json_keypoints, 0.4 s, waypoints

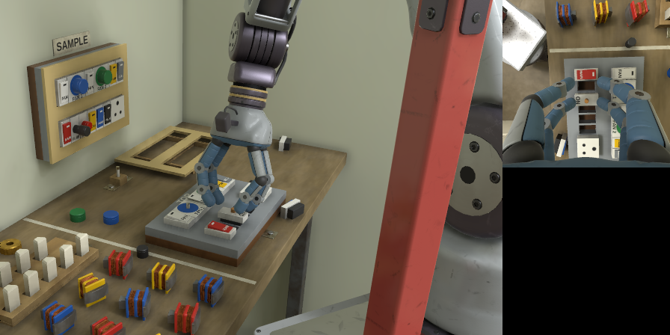R 681 104 855, -21 25 -95, 76 65 0, 32, tips 18 -24 147, 18 24 146, -18 25 147, -18 -25 147. Base. Camera -35 469 1265, 80 -45 -40, -47 -88 5
{"arm": {"points": [706.1, 73.9, 968.7, 661.3, 86.8, 855.1, 701.2, 120.6, 855.2], "thumb": [18.5, -23.9, 146.5], "index": [18.4, 24.3, 146.5], "middle": [-18.4, 24.5, 146.6], "ring": [-18.4, -25.0, 146.9]}, "base": [0.0, 0.0, 0.000]}

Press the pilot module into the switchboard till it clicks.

{"arm": {"points": [706.4, 74.0, 968.7, 671.5, 95.3, 855.1, 691.4, 112.2, 855.1], "thumb": [18.5, -16.3, 146.3], "index": [18.4, 17.2, 146.1], "middle": [-18.4, 17.4, 146.2], "ring": [-18.4, -16.5, 146.5]}, "base": [0.0, 0.1, 0.000]}
